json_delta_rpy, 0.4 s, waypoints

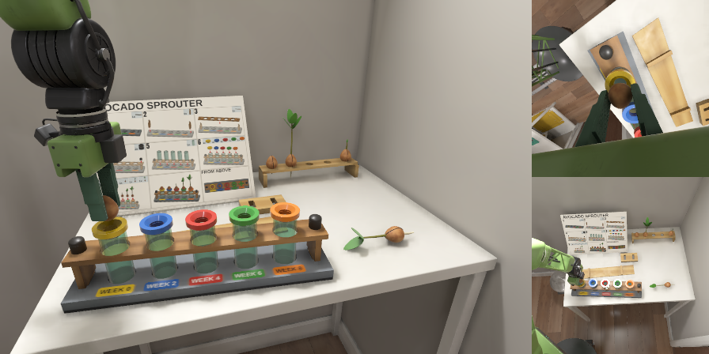R 543 160 149, 0 0 -100, 91 42 0, 34. Base. Camera 261 -266 402, 83 40 -40, 43 -90 -1

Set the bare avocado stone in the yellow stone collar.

{"arm": {"position": {"x": 0.0, "y": 0.4, "z": -4.6}, "grip": 0.22}, "base": {"forward": -0.1, "left": 0.0, "turn_left": 0.0}}
